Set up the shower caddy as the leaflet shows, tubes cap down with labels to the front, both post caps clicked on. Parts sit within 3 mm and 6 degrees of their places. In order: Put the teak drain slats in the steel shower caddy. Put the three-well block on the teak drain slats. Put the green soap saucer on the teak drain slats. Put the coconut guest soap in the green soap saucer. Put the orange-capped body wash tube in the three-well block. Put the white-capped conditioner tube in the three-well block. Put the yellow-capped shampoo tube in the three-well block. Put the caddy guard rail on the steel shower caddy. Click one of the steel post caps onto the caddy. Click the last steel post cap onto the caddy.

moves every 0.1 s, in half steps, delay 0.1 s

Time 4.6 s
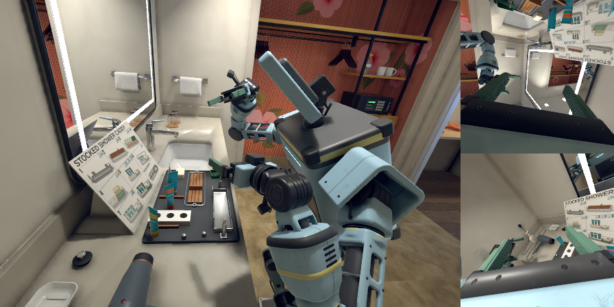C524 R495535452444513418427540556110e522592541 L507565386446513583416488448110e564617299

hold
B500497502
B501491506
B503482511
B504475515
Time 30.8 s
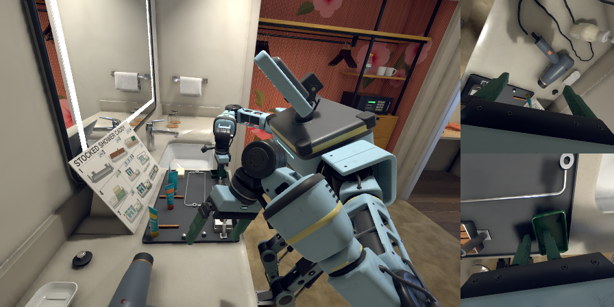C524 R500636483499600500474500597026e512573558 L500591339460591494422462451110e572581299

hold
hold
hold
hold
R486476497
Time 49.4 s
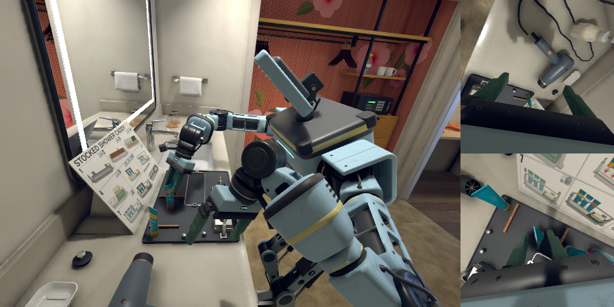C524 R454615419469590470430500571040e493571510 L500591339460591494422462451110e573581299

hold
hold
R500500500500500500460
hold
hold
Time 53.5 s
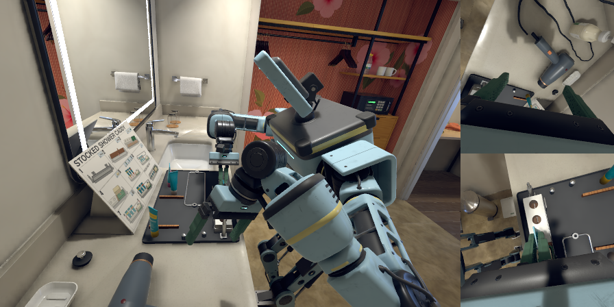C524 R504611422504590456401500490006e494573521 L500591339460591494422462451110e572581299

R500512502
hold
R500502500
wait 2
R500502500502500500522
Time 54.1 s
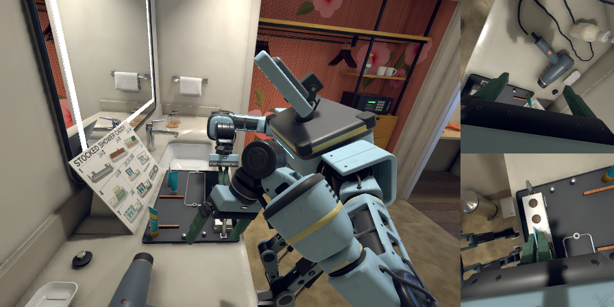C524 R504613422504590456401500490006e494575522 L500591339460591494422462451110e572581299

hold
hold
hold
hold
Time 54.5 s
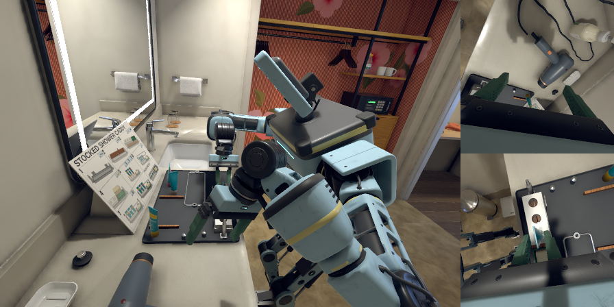C524 R504613422505590457401500490028e494574521 L500591339460591494422462451110e572581299

hold
R500472500 L500500500500500500460
R497444506500500502500 L498500504500498500460
R484440546505502508500 L490500523504490500460e476494506
R470452587511504513500 L477500550506480501460e455482512
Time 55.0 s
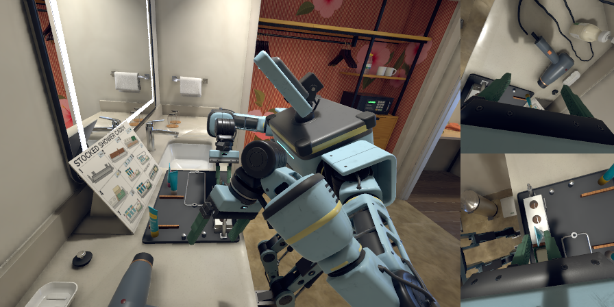C524 R504606423503591458401499490028e495569524 L499591340460591494422462449087e570581300

R462464612513502515500 L463504580510468503460e426474527
R461474616513502515500 L455510601512460503500e413466534
R461480616513504515500 L450516607514456503500e404456547
R459482618514504517500 L450514609514454503500e403454558
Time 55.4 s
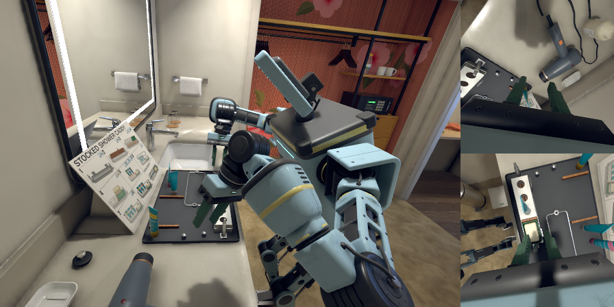C524 R497599444493594465401490492028e500565539 L492593355460591492435466432040e557576305

R461484616516502517500 L452516609514454503500e406460567
R461484616516502517500 L450516611515454505500e413460575
R461486618516504517500 L450516611513454507500e416466586
R459486620514504517500 L450514611513456507500e423470594
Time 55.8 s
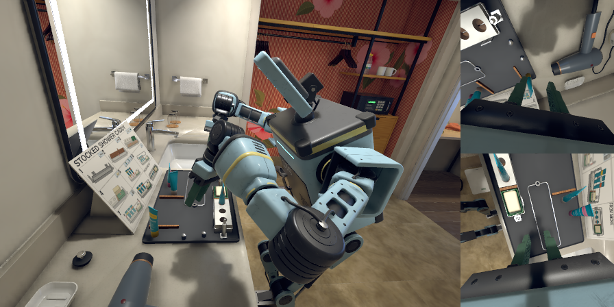C524 R488595470481595475403478492028e512563557 L482596379462592487464473411040e537567319

R459486618514504517500 L454516605515458507500e433476597
R461484616516504517500 L453514601513458507500e443486596
R461484614514504517500 L453516601513458507500
R462488610514504517500 L452516605513456509500
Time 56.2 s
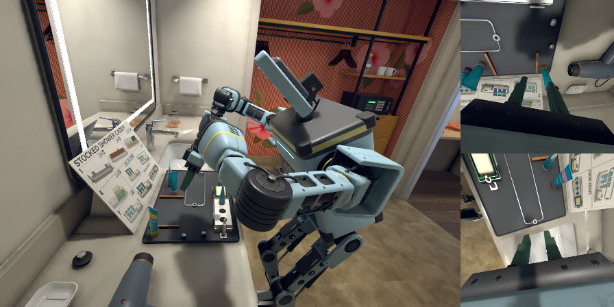C524 R480592496468594486406467492028e526564571 L471600402463591483496480402040e521561341

R472496587511502511500 L450518609513456509500
R481498558507502507500 L450518611513456509500
R491500527 L452518607513456509500
R497500506502500502500 L455518599513458509500
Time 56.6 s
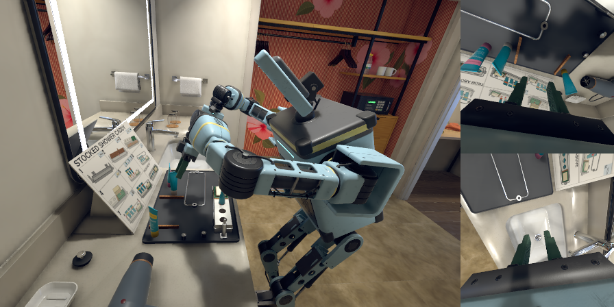C524 R474590515460591494409460491028e537566578 L461603426464591479530490405040e513563368

L465516576511468509500
L477514550507480507500
L488508525504490504500
L497504506
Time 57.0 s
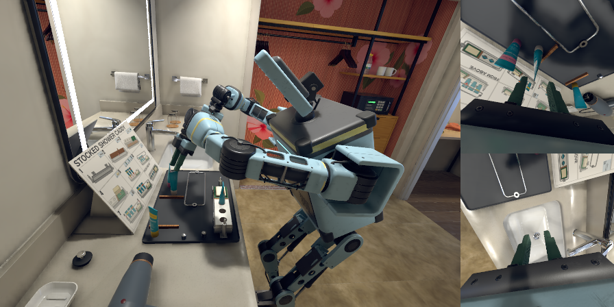C524 R473590516459591495409459491028e538566578 L453607444464590476554499416040e512565392

L498502498
hold
hold
hold
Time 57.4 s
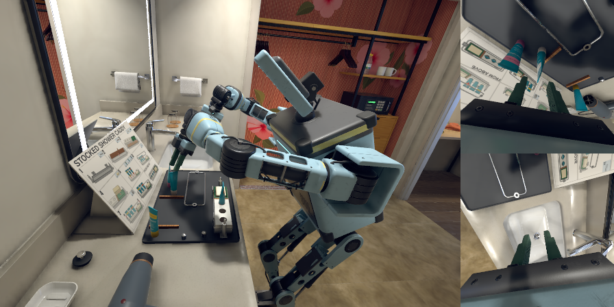C524 R473590516459591495409459491028e538566578 L452607444464590477554500416040e512565391

L500518498
L499534494
L499542494
L500538496
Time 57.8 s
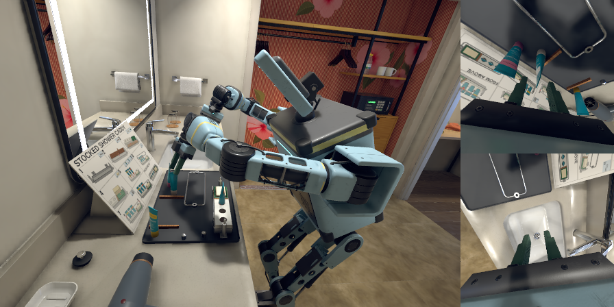C524 R473590516459591494409459491028e538566578 L452612443464590477554500416040e512567391

L500528500500502500500
L500514500
hold
hold
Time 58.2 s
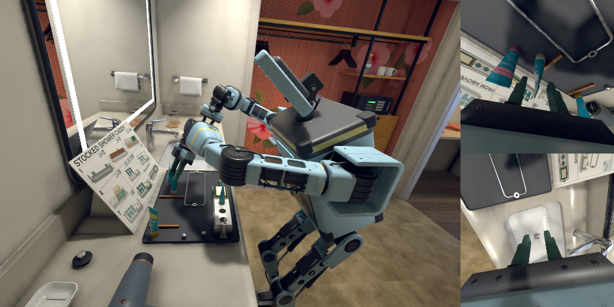C524 R473590516459591494409459491028e538566578 L452617443463590477553500415040e512571389

hold
L500500500500500500460
hold
hold
hold
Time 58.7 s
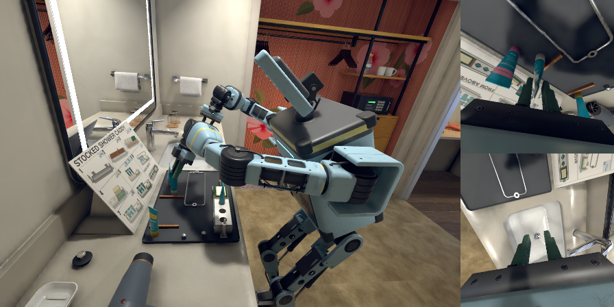C524 R473590516459591494409459491028e538566578 L452617443463590477553500415012e512571389

hold
hold
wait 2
L500470500
L504442498500504498500
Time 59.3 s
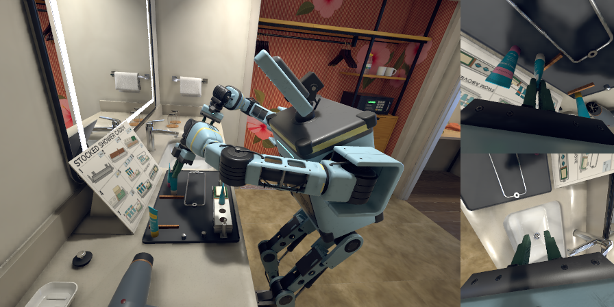C524 R473590516459591495409459491028e538566578 L452617443464590477553500415007e512571389

R500500500 L523430488499524490500
L542436474500544482500
L553442465500556480500
L557450464500562482500
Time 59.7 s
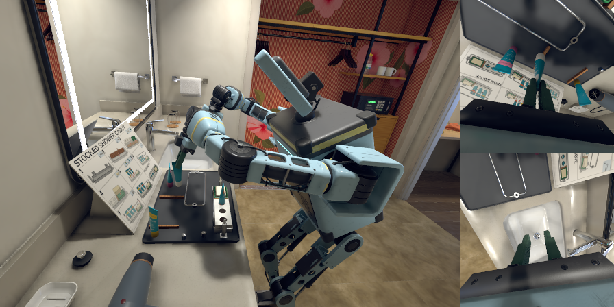C524 R473590516459591494409459491028e538566578 L458602439467593485533496406007e512564382

L557454466502562484500
L557458466503562486500
L557460466505562487500
L557460466505562489500e519478430
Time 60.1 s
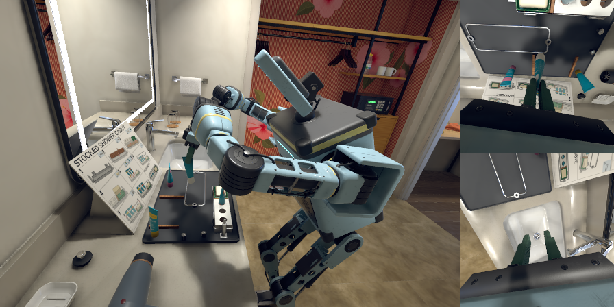C524 R473590516459591494409459491028e538566578 L471592432474596500486496401007e513561365

L557462464505564493500e525478425
L559460466508564495500
L559462466510564497500
L559466464512566499500
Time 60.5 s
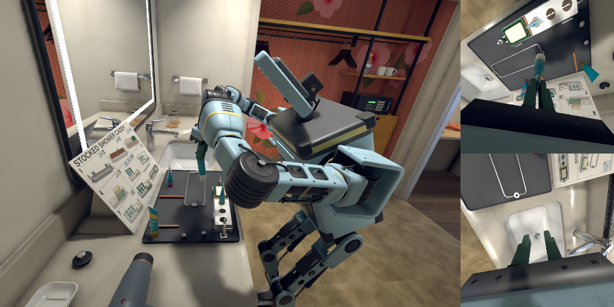C524 R473590516459591494409459491028e537566578 L483584424482597515442502418007e518558350

L557472464512564503500
L555478467513562505500
L557486466513562509500
L557500466515560511500
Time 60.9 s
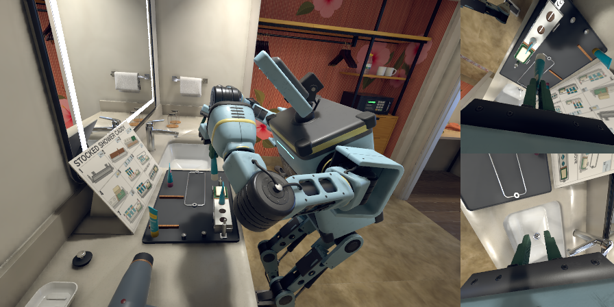C524 R473590516459591494409459491028e538566578 L497578416490594533409505460007e525564334

L549532469515554511500
L540568476511542509500
L523596488506524503500
L508608495
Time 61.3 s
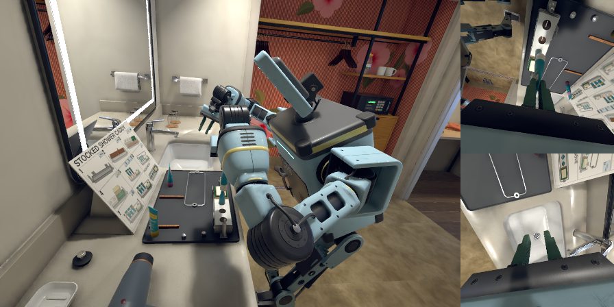C524 R473590516459591494409459491028e538566578 L506588411496590543401501489007e531574325

L500592500
L500562500
L500532500e509510493
L500512500
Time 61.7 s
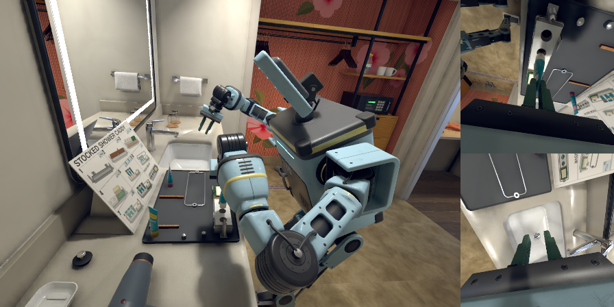C524 R473590516459591494409459491028e537566578 L506605411497590543400501491007e535586322

hold
hold
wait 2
L500502498500500502500
L500506496
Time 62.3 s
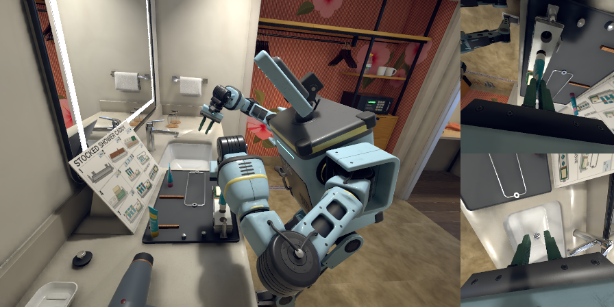C524 R473590516459591495409459491028e538566578 L506606411497590543400501490007e536586321

L500510496
L500512498
L500512500
L500512500
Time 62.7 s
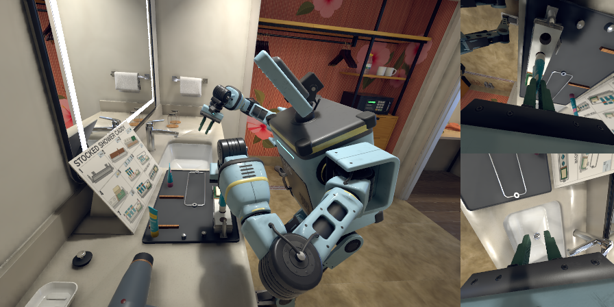C524 R473590516459591494409459491028e538566578 L506607410496590543400500490007e537587321

L502512500
L502512498
L500510498
L500510500
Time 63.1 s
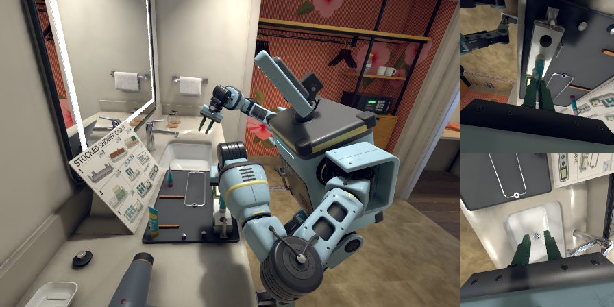C524 R473590516459591494409459491028e538566578 L506610410496590543400501490007e538588320

L500512500
L500512500
L500510500
L500510500
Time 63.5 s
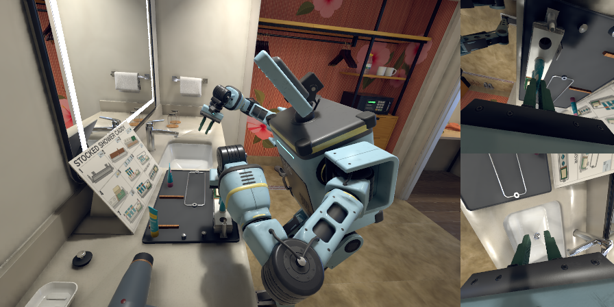C524 R473590516459591494409459491028e538566578 L506613410496590543400501490007e538589320

L500510500
hold
hold
L500502500500500500521
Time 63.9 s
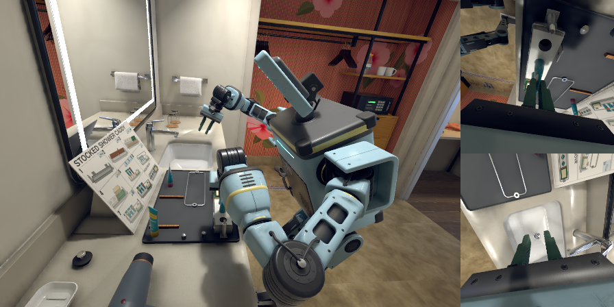C524 R473590516459591494409459491028e538566578 L506614410496590543400500490007e539590320

hold
hold
hold
hold
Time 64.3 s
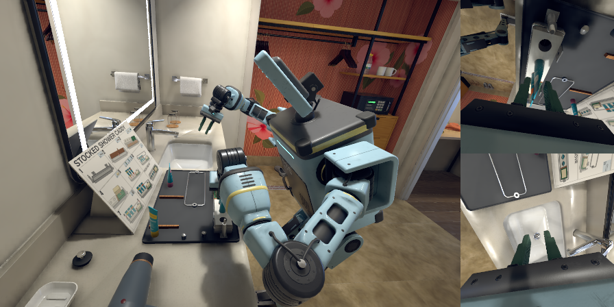C524 R473590516459591495409459491028e538566578 L506614410496590543400500490028e539590320

hold
L500472502500500500513
L496442500500504502500
L483430494497516512500
L468436485494532521500
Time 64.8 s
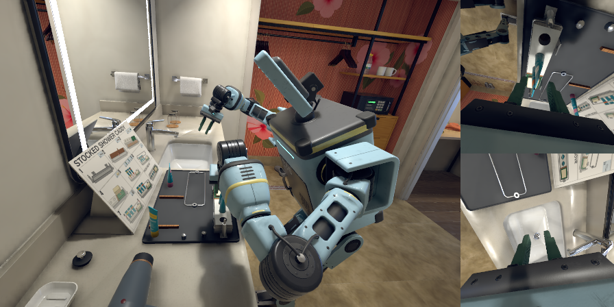C524 R473590516459591495409459491028e538566578 L505606410496590543400499493041e537587321

L454458478491544529500
L446484477487552533500
L443498475485556534500
L443502473485556534500
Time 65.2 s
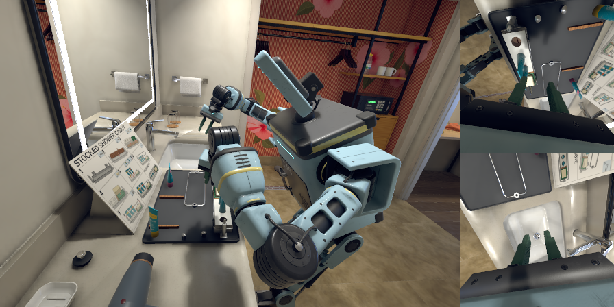C524 R473590516459591495409459491028e538566578 L493599404489592538409475534041e534582323

L445504475485556534500
L445506475483556534500
L445508475483554532500
L445508475483554530500
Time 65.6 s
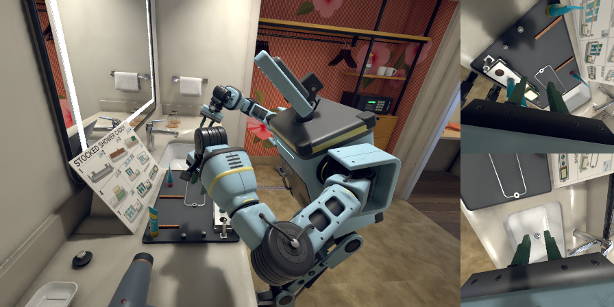C524 R473590516459591495409459491028e538566578 L483600400482592534435463566041e533582324

L445508475481556530500
L445510473479556530500
L445510473477556528500
L443510475475556529500
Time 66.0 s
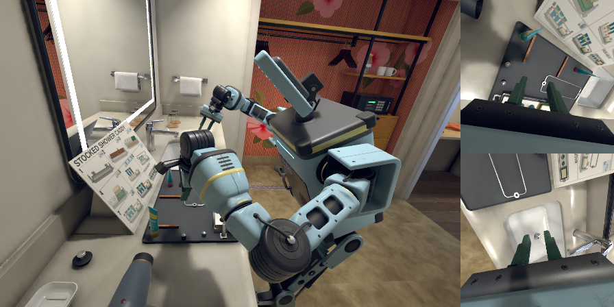C524 R473590516459591495409459491028e538566578 L471602394476592529477465591041e532581325

L444510477474556527500
L445510475474556527500
L445510473474556525500
L447510475474554525500
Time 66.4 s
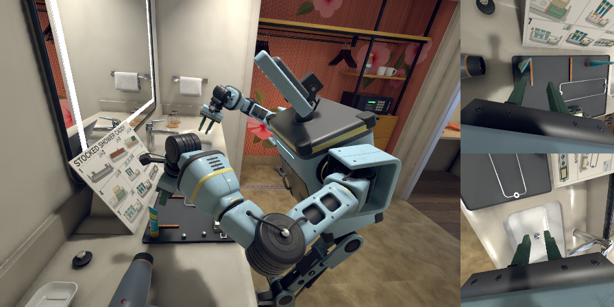C524 R473590516459591495409459491028e538566578 L458604389469592524523483596041e530580327

L460510482478542518500
L475510486485526511500
L487506493493512507500
L496504498
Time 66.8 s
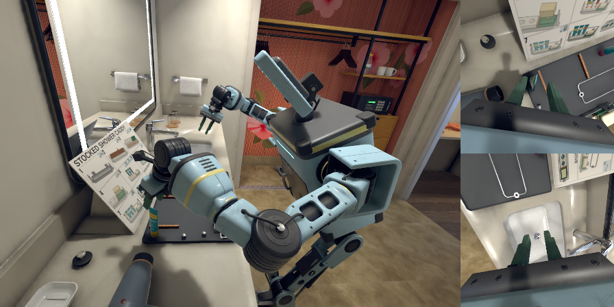C524 R473590516459591495409459491028e538566578 L450606385464591521550500587041e529579329

L500502500
hold
hold
L500518500
L500534500502500500500
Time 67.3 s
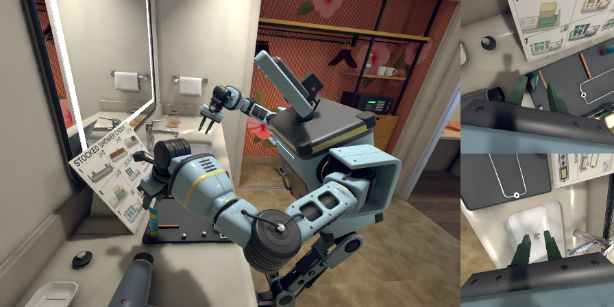C524 R473590516459591494409459491028e538566578 L450607385463591520550501587041e529580329

L500542500
L500536500
L500526502
L500514500
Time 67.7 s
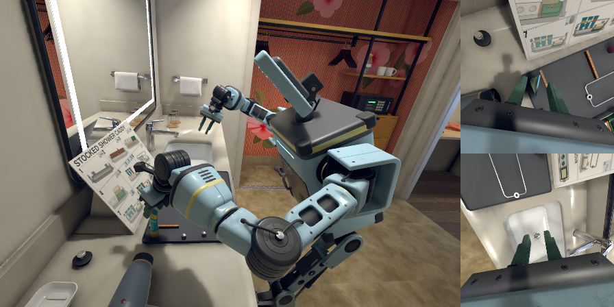C524 R473590516459591495409459491028e538566578 L450615385464591521550500587041e530584328

hold
hold
hold
L500500502500500500460
hold
